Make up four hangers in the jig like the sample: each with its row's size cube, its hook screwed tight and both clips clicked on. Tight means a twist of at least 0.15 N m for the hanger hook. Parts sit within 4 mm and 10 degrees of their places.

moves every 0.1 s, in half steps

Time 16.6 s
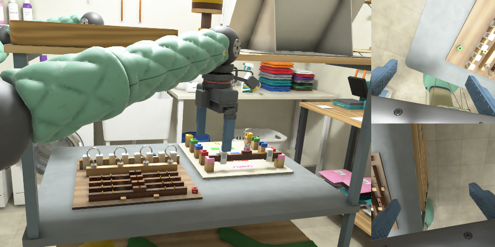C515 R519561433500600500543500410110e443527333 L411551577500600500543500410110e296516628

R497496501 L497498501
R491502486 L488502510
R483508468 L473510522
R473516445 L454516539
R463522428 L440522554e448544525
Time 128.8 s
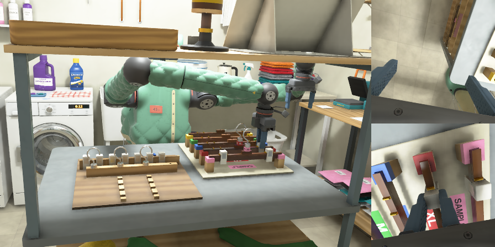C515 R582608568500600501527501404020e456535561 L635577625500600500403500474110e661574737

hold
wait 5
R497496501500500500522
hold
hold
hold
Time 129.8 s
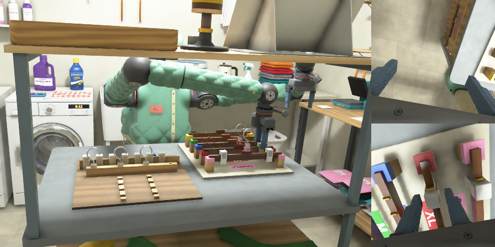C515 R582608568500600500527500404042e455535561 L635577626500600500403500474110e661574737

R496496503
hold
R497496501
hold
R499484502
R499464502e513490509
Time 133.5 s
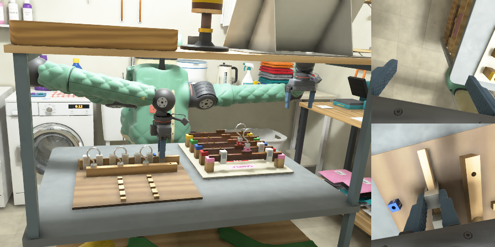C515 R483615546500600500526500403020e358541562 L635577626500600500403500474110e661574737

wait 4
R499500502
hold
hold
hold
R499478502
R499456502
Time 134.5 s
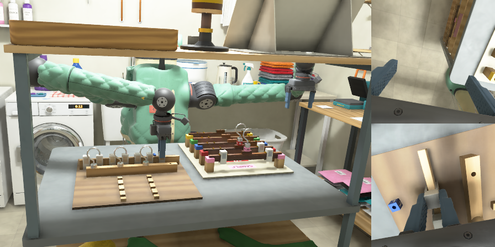C515 R483614546500600500526500403020e358541562 L635577625500600500403500474110e661574737

R503442504e512476504
R512440504e521470502
R543450509e551474489
R574464514e580478477
R594474519e603478473
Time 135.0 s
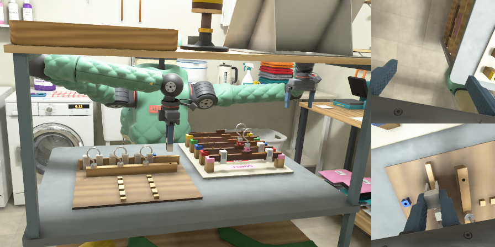C515 R492600548500600500526500403020e367533562 L635577626500600500404500474110e661574737

R599480519e606482475
R599480519498498499500e604486479
R596478519e605492481
R597480522e605492486
R594482519e605492490
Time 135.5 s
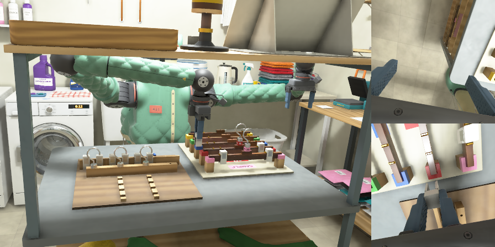C515 R520596553500600500527500404020e394528557 L635577626500600500403500474110e661574737

R582488516e594496493
R567496515e578504494
R543508509e556512493
R518518505e532516492
hold
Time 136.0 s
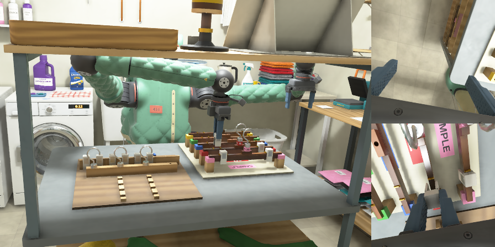C515 R536597555500600500527500404020e409528556 L635577626500600500403500474110e661574737

R496502503
R497498501
hold
hold
hold
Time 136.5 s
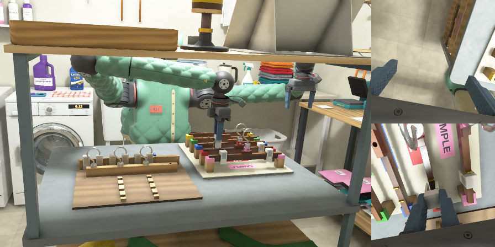C515 R536597555500600500527500404020e410528556 L635577626500600500404500474110e661574737

hold
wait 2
R496510503
R496524503
R496532500
R497530501
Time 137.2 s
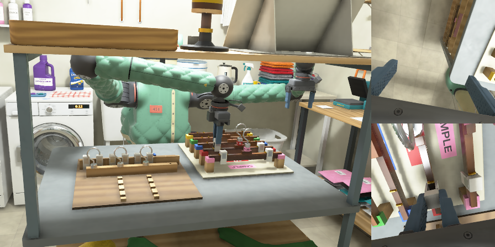C515 R536602555500600500527500404020e410530555 L635577626500600500403500474110e661574737

R496532503e514518494
R496532503e514518494
R499528502e515520492
R499526502
R499528502
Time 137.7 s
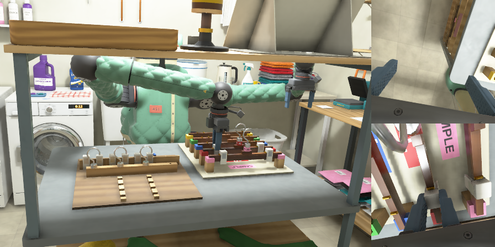C515 R535608555500600499527499404020e410532554 L635577626500600500403500474110e661574737

R499526502
R499514502
R499502502
R499498502
hold
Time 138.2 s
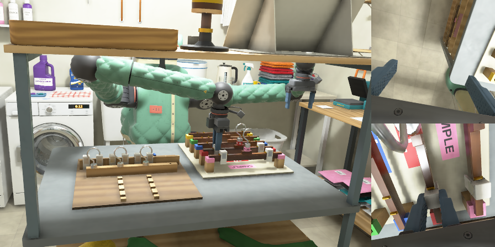C515 R536608555500600500527500404020e410533554 L635577625500600500403500474110e661574737

hold
hold
R498498504500500500514
hold
hold
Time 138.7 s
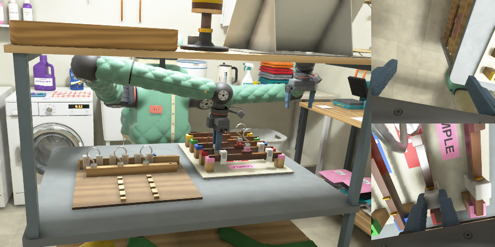C515 R536608555499600500527500404021e411533554 L635577626500600500404500474110e661574737

hold
R497496501
hold
R497492501
R497474501
R492458502501504498500e501482507
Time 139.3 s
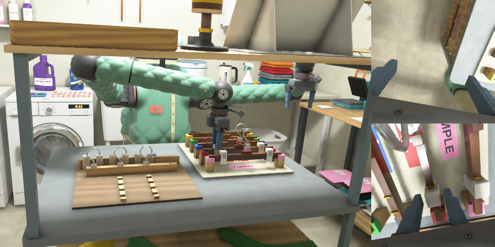C515 R536607555500600500527500404034e410532555 L635577626500600500403500474110e661574737

R460468508500526500500
R425486512500548500500
R405502513500560500500
R398514513500566500500e419486516
R395520514500568500500e417486519
